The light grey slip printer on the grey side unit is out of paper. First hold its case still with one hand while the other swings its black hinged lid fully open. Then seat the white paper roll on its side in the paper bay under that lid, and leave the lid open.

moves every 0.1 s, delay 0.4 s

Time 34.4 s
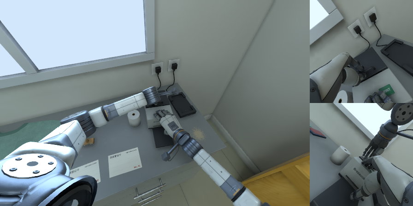C548 R506642340474580555454440565096t515493624i521605624m504605625r488601621l472601604e568604244 L499633369510599512516510402000t517459623i522447626m506449624r489456619l472451609e439588305

Ri501487503 L499493502496500500500
R501509498m501490501 L499494502496500499500m500509495
R501508498i501487503 L498494502496500499500t508466480m503508496
R500507498i501487503m501490501 L498495501497500500500
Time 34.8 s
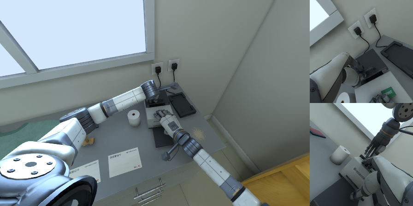C548 R506642341474579555454440565096t515493624i521605624m504604625r488601621l472601604e567605244 L500629370512599509516507402000t517458623i522446627m506449624r489456619l472451609e439587306

R501505498i501487503 L498496501498500500500i496532482m501510494r500499501
R501506497i501487503m501491501 L499497501
hold
Lt506467481
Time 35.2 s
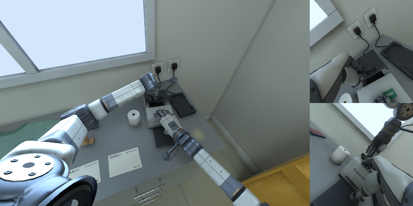C548 R506642341474579555454440565094t515493624i521603625m504602625r488601621l472601604e567605244 L499626372513599502516500401000t517457623i522446626m504448624r489456618l472451609e440585308

hold
Rm502494501 Lt504465478i497528486m501510495
L498497502497500501500
L497494506494500501500
Ri502490502m501495501 L497490510492500500500
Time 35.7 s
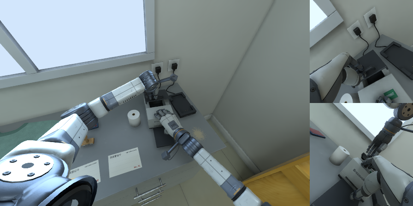C548 R506641341475580555454440566092t515493624i521600626m504600625r488601621l472601604e568604245 L500625372513599500515498401000t517457622i522446626m504448624r489456619l472451609e441584309

L496488513491500500500
L496488515491500499500
L496489515491500499500
L496491515492500499500
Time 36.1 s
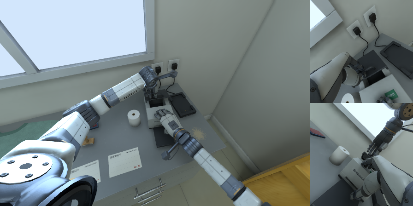C548 R507641341475580555454440566092t515493624i521600626m504600626r488601621l472601604e568604245 L499623373513599494515492402000t517457622i521445627m505448624r489456619l472451609e442583310

Rm501495500 L496492515493500499500
R499508497 L496493514493500500500
L497495513494501500500
Ri502490502 L498497509497501500500
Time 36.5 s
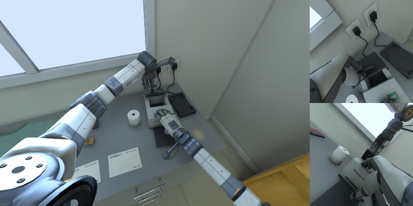C548 R507641341475580555454440566093t515493624i521601626m504600626r488601621l472601604e568604245 L498618379515597480515478404000t517456622i521444627m505447625r489456619l472451609e448577315

L498499504499500500500
hold
hold
Rm502496500
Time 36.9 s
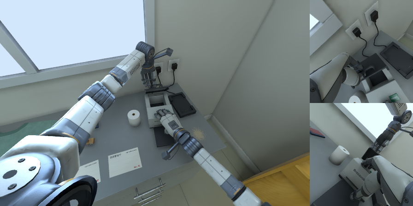C548 R507641341475580555454441566093t515493624i521601626m504600625r488601621l472601604e568604245 L497614384517594470515468406000t517455621i521443627m505447625r489456619l472451609e456571318

hold
hold
hold
hold
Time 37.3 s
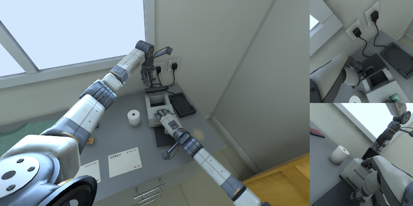C548 R507641341475580555454440566093t515493624i521601626m504601625r488601621l472601604e568604245 L497614385517594470515467407000t517455621i521443627m505447625r489456619l472451609e457570319

hold
hold
Rm501496501
hold
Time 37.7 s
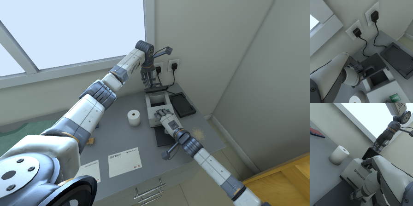C548 R507641341475580555454441566093t515493624i521601625m505601625r488601621l472601604e568604245 L497614385518594470515467407000t517455621i521443627m505446626r489455619l472451609e457570319

Rm500495501
Lt503473485i497526488m499511494
Ri503491502 Lt501488495i499511497m500505498
Rm501495501 Lt500501500i499499500m501500500r500499500l500499500
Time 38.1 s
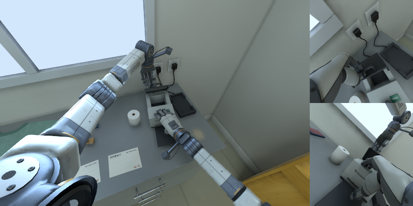C548 R507641341475580555454441566093t515493624i521601625m505601625r488601621l472601604e568604245 L497614385518594470515467407000t517455621i521443627m505446626r489455619l472451609e457570319

Lt500503500i499498500m501498500r500497500l500497500
Lt500504500i499495500m501496499r500495500l499495500
Ri502491502 Lt499514502i500488499m500489500r500485501l500482500
Lt497518502i499488497m499487499r500487501l500485500
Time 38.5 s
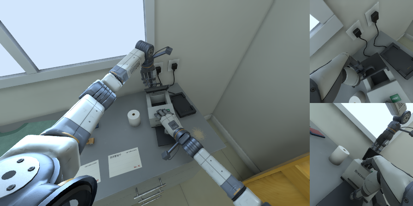C548 R507641341475580555454440566093t515493624i521601626m503601625r488601621l472601604e568604245 L497614385518594470515468406000t517455621i522442628m505445626r489455619l472451609e456570319

Rm502495501 Lt496520502i500493496m498493499r499490501
Ri501491502 Lt497510501i500500498m499499499r499491502l501495500
Lt499500501
Ri501492502 Lt500495501m500501500
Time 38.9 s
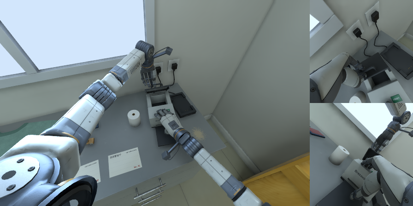C548 R507641341475580555454440566093t515493624i522601626m503601625r488601621l472601604e568604244 L497614385517594470515468406012t518464622i521436628m506437626r489446620l471440609e456570319

Li500501500
L500500501
L502497504504500501500
L504492508508500501500
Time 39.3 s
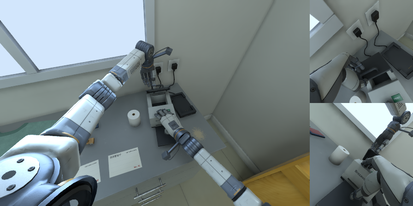C548 R507641341475580555454440566093t515493624i521600626m504601625r488601621l472601604e568604245 L497614385517594470515468406027t514476624i521433625m504434625r488435622l472432609e456570319

L504489507511500501500
L506487503513501501500
L507490490514501499500i500501500
L506493476513501497500
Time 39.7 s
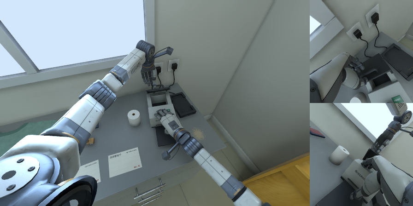C548 R507641341475580555454440566093t515493624i521600626m504601625r488601621l472601604e568604244 L498613386516595474515472405024t515472625i521434625m504434625r488434622l472431609e457570319

L505496468511501496500
Ri502493501 L507496467511501496500
L507501472513502496500
L506506478514502495500
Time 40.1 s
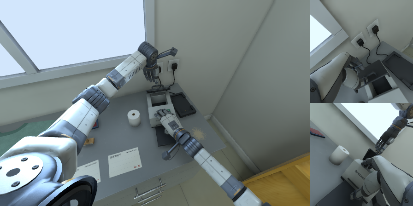C548 R507641341475580555454440566093t515493624i521600626m504601625r488601621l472601604e568604244 L501609385516598493513491401023t515472625i521434625m504434625r488434622l472431609e451573317

L506510482516502494500
L506513485517502494500
L505518491516502495500e486513483
Ri503493502 L504523497516502495500
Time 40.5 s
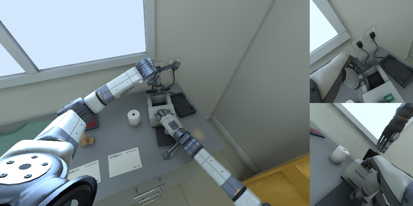C548 R507641341475580555454440566093t515493624i521600625m504601625r488601621l472601604e568604245 L504608372522597511511509401023t515472625i521434625m504434625r488434622l472431609e439581311

L503527501517502494500
L503528502517502494500
Ri502494502m501496500 L502523505516502495500
L500514511514501496500
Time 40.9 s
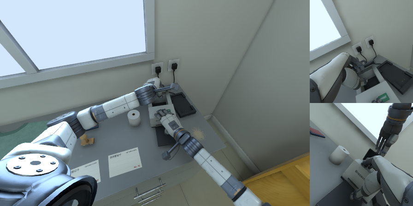C548 R507641341475580555454440566093t515493624i521600625m504601625r488601621l472601604e568604245 L507614367531589533509532406023t515472625i521434625m504434625r488434622l472431609e432587303

L497505518511501496500
L495499523508501497500
L494495525506501498500
L495493526506500498500
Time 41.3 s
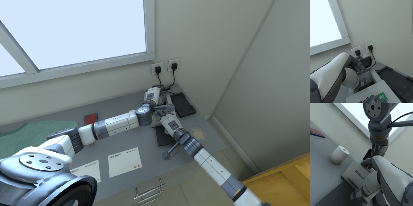C548 R507641341475580555454440566093t515493624i521601626m504601625r488601621l472601604e568604244 L509624368540576552509553415023t515472625i521435625m504434625r488434622l472431609e430595294

L495492526506500498500e507498508
L495490527505501498500e506496509
Ri501493501 L494491527504501499500e507495510
L495493525502500499500
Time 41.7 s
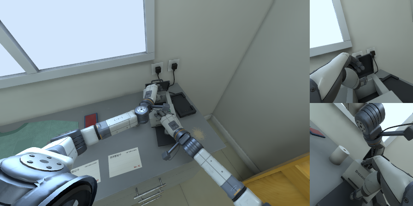C548 R507641341475580555454441566093t515493624i521601626m504601625r488601621l472601604e568604244 L507623378543568559509562422023t515472625i521435625m504434625r488434622l472431609e433597293

L497495521
L497496518
L498499513
L498499509r500499499
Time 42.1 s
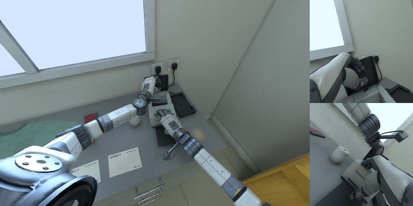C548 R507641341475580555454441566093t515493624i521601625m504601625r488601621l472601604e568604244 L505619390545563563510567426023t515472625i521435625m504434625r488434622l472431609e436596297

Rm501496501
Ri503493502 L498501504r499495501
Lr499493502
Lr499492502
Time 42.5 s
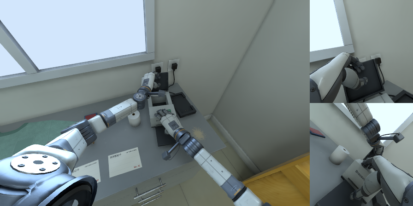C548 R507641341475580555454441566093t515493624i520601625m504601625r488601621l472601604e568604245 L505618396546562563510567427023t515472625i521435625m504434625r488437621l472431609e439594300

Lt500503500i500496501m499495501r498488502l500496500
R498505498 L498501500t500515500i500484501m499485501r499478501l499484500
R498501498 L498500494499500499500t500527500i500473500m499468499r498458499l500470496
R499495497 L496497486498500496500t500525500i500476500m500467499r499458497l497469493
R500489497 L491497479497501494500i500485499m500480498r499464495l499477493
R503485497i500496501m500501500 L482498475496502492500m501497500r499475494l501495498e469495485
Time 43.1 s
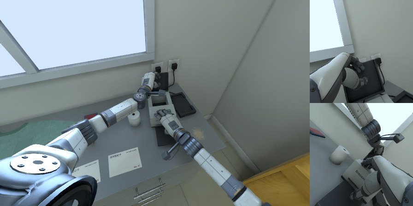C548 R507641341475580554454441566093t515493624i521601625m504601625r488601621l472601604e568604245 L505618397546562564511567427024t515473625i521434625m504434625r488437620l473431609e440594301

R507484496i499503499m499503499 L472499473494502488500m500504501r500495499l501499500e463492481
R514487493i498506498m499504499 L465499472493502485500r500510504l500504502e459490476
R520490492500501500500 L461499473493502484500r500514504l499504502
R523493491m500501500 L458499474493503484500m500501500r500513503l499504502
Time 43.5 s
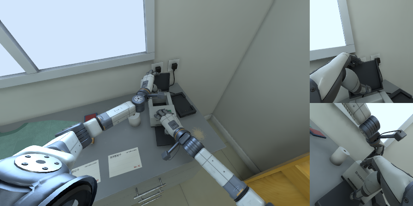C548 R507639339476581553453442567088t515493624i523595627m505597626r488601621l472601604e570603244 L504617390549561562514565425081t515500625i521406626m504400625r487396619l472400604e434595297

R524494491500501500500 L458500474493503484500l500503502
R526495490500501500500i500501500 L459502474492503483500
R526494491500501500500 L462504476492503483500l500501500
R524494491500501500500 L464510479492502484500
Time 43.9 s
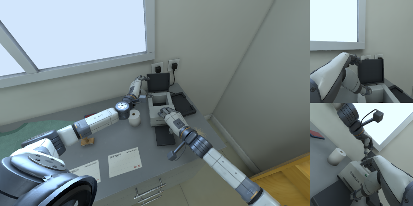C548 R513633337476582553453443567092t515493624i522599625m504601625r488601621l472601604e577601242 L490616378562556555524553418082t515502625i521404625m504404625r487397620l473401605e418591287

R523495491500501500500 L467518481492501485500
R523495491500501500500 L471523482493501486500e533532462
R524495491500501500500 L475525482493502485500e523517477
R525495491500502500500 L476525483493502484500e514510486
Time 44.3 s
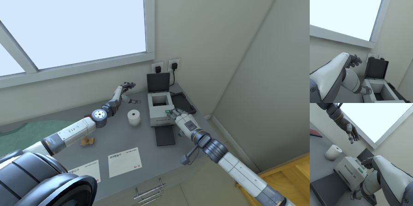C548 R524630332477582553455443568093t515493624i521601625m504601625r488601621l472601604e586597236 L474616366577545545531535412082t515502625i521404625m504405625r487404621l473405607e408590269

R523496491 L478523484493502484500e510507492
R520496493 L481520487494502487500e507505496
R514497495 L487514491496502491500
R508498497500501500500 L493509495497501495500
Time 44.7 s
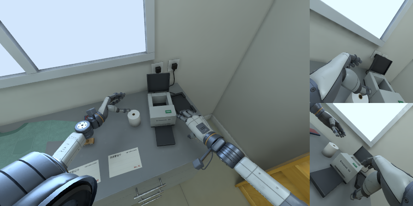C548 R534628328478581554456443569093t515493624i521601625m504601625r488601621l472601604e593592231 L461624358587531539535517408082t515502625i521404625m504405625r487404621l473407608e419603252

hold
hold
L500500501500500500500
hold
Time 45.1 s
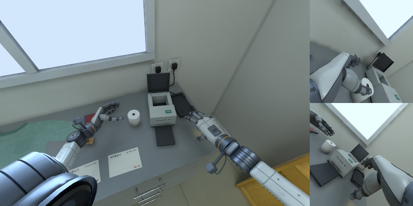C548 R543626325479581554457443569093t515493624i521601625m504601625r488601621l472601604e598587226 L454632352592517534535502406082t515502625i521404625m504405625r487404621l473407608e423605250

hold
L505503500
L510508500500501500500
L516513500
L520516501500502501500
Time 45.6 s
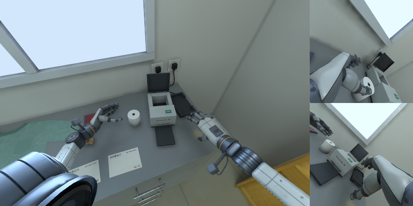C548 R543626325479581554457443570093t515493624i521601625m504601625r488601621l472601604e598587226 L453633352593516534534500406082t515502625i521404625m504405625r487404621l473407608e423605250

L521517501500502501500
L519516502
L516515503
L514515503
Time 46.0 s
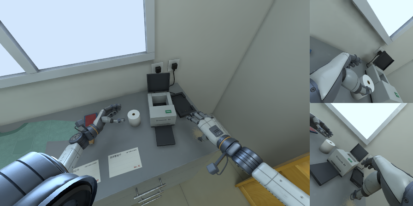C548 R543626325479581554457443570093t515493624i521601625m504601625r488601621l472601604e598587226 L457636352593515533534500406082t515502625i521404625m504405625r487404621l473407608e425607251

L511514504
L511513504
L509510503
L507507502499501500500
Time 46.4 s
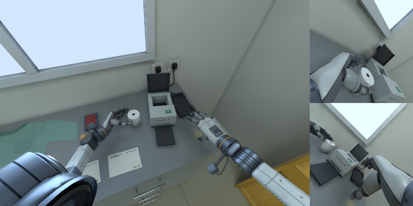C548 R543626325479581554457443570093t515493624i521601625m504601625r488601621l472601604e598587226 L465643352594516531532500405082t515502625i521404625m504405625r487404621l473407608e431610254

L504504501
hold
hold
hold
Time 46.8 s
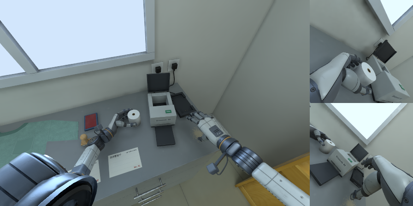C548 R543626325479581554457443570093t515493624i521601625m504601625r488601621l472601604e598587226 L470648354594516532532500405082t515502625i521404625m504405625r487404621l473407608e436612257

Lt500497500i500505500m500505500r500506500l499506501
hold
Lt500497500i500505500m500505500r500506500l499505501
Lt500497500i500505500m500505500r500506500l499500499
Lt500497500i500505500m500505500r500506500l499498499
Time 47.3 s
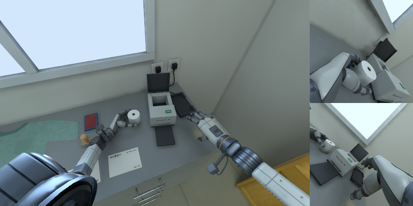C548 R543626325479581554457443570093t515493624i521601625m504601625r488601621l472601604e598587226 L471649354594516531531500405082t515502625i521405625m504405625r487404621l473408608e436612258

Lt500497500i500505500m500505500r500506500l499497498
Lt500497500i500505500m500505500r500505500l499497498
Lt500497500i500505500m500505500r500505500l499496498
Lt500502500i500505500m500501500r500500501l499492498
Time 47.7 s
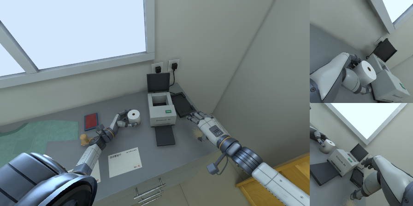C548 R543626325479581554457443570093t515493624i521601625m504601625r488601621l472601604e598587226 L471649354594516531531500405070t515497625i521412625m504412625r487412621l473417611e436612258

Lt500496500i500502500m500501500r500501500
Lt501483500i500506500m500503500r500502500
Lt502471498i500512499m500507499r500503500l500499500
L500498500500500501500t502470496i500514498m500508498r500504500
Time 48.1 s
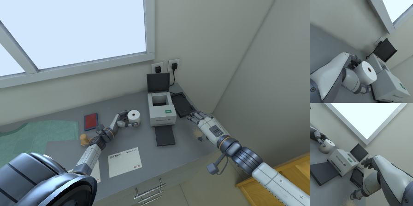C548 R543626325479581554457443570093t515493624i521601625m504601625r488601621l472601604e598587226 L471649354594516531531500405064t515496625i521417625m504417626r487418621l473417611e436612258

L500494501t501471496i499516498m500510498
L500486501500500503500
L500478501500500505500m501510498r501505499
L503469503500500509500i500516498e474488491
